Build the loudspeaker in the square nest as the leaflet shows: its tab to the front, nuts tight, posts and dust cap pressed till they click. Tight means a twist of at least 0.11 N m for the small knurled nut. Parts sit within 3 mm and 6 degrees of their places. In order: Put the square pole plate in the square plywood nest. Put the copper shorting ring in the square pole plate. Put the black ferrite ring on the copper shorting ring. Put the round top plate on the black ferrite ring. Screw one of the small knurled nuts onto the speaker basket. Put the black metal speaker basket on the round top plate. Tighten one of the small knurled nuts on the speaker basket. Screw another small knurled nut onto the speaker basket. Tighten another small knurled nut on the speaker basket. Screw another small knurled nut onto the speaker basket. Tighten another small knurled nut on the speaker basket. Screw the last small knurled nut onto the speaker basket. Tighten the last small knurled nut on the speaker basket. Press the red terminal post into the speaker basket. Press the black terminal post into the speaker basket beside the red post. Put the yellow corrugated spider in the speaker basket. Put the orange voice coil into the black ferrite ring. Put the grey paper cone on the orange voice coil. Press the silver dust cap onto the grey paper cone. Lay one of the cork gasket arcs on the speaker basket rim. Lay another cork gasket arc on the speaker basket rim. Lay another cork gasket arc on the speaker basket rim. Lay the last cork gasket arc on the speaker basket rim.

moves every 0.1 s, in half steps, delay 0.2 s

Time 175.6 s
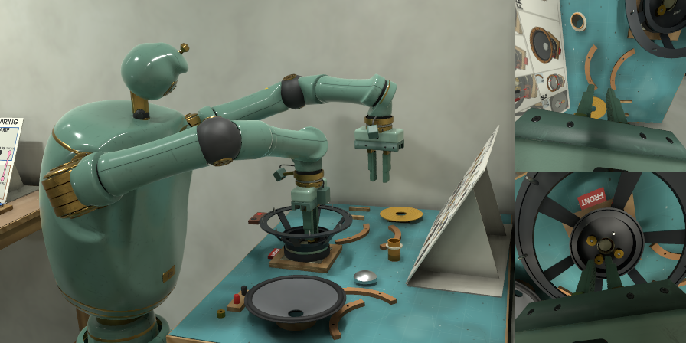C516 R524640595500600499513501599018e477566544 L570616626501600500416501555023e522566681

R498500501500380500500
R498500501500380500500
R499502498500380500500
R499502498500380500500
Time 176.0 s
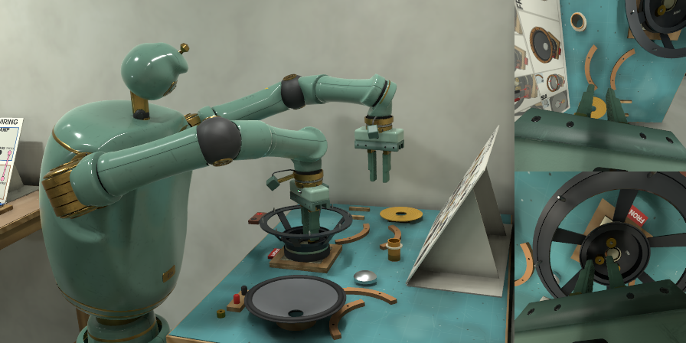C516 R524640595500600499441501581023e477566544 L570616626501600500416501555023e522566681

R499502498500380500500
R497500499500380500500
R499500498500380500500
R500502500500380500500
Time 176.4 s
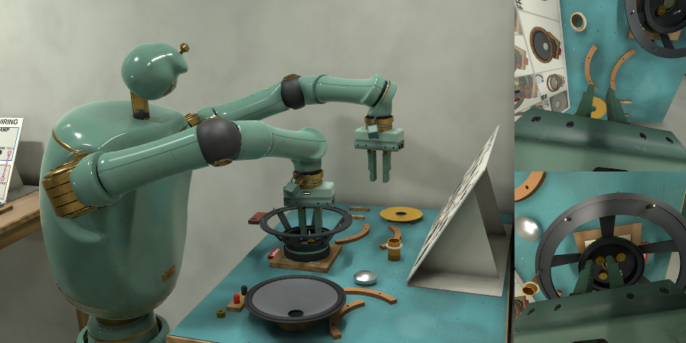C516 R523641595500600499400500507023e477566543 L570616626501600500416501555023e522566681

R500504500500380500500
R500508500500388500500
R499518498500424500500
R499526498500462500500
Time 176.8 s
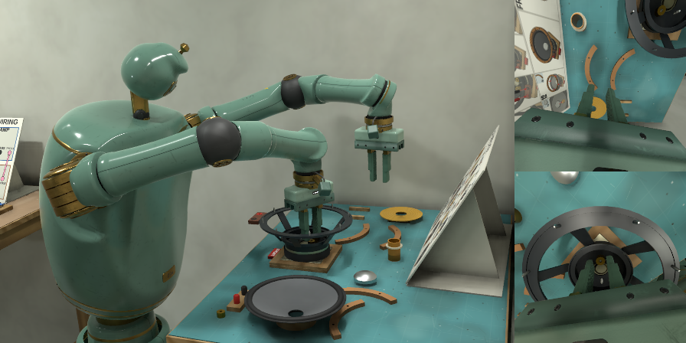C516 R524641595500600499435500424023e477567543 L570616626501600500416501555023e522566681

R498520501500488500500
R498508501500498500477
hold
hold
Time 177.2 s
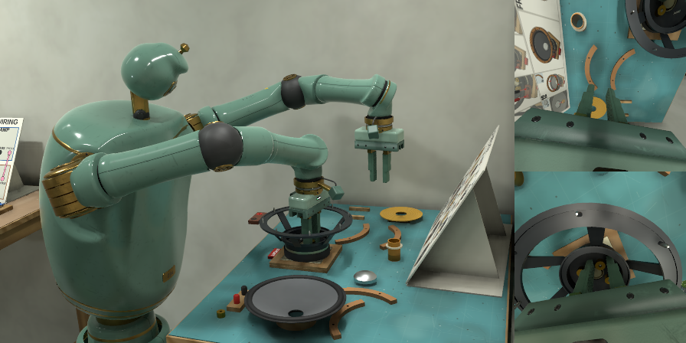C516 R524645595500600499442500418016e478569543 L570617626501600500416501555023e522566681

hold
R499500498500508500500
R497500499500544500500
R498500501500586500500
R498500501500608500500
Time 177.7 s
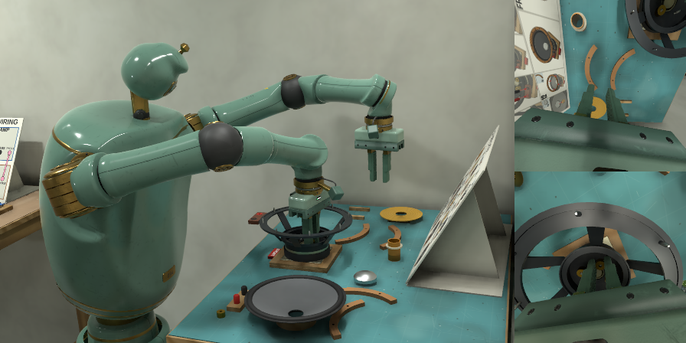C516 R524645595500600499432500426016e478569543 L570616626501600500416501555023e522566681

R498500501500612500500
R498500501500612500500
R498500501500612500500
R499500503500612500500
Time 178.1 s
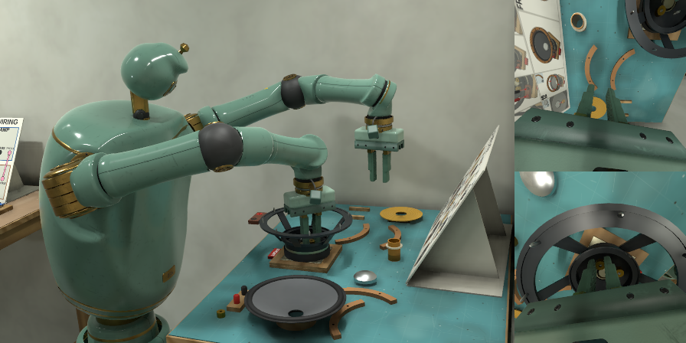C516 R523645595500600499400500498016e478569543 L570616626501600500416501555023e522566681

R499500503500612500500e500494507
R499500503500612500500
R500500504500612500500
R502500503500610500500
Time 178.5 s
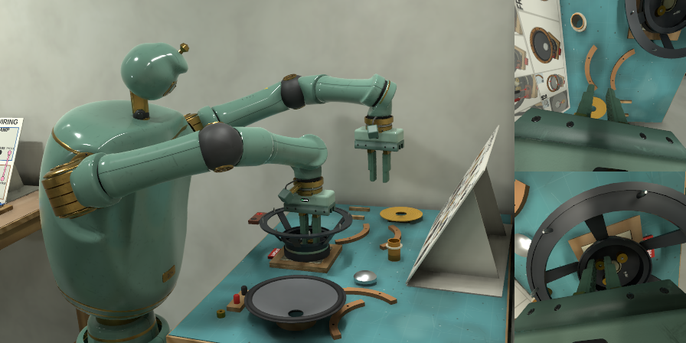C516 R523645595500600499430501571016e478569543 L570616626501600500416501555023e522566681

R502500503502612499500
R502500503501612497500
R504500502499612498500
R504500502500612500500
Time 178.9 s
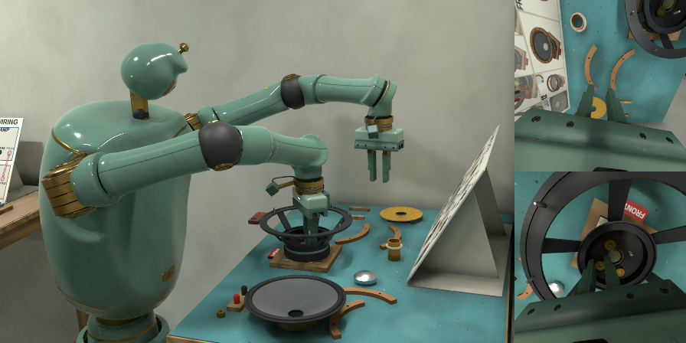C516 R523645595500600499503501600016e478569543 L570616626501600500416501555023e522566681

R504500502502612499500
R504500502501612497500
R504500500499612498500
R504500500499612498500
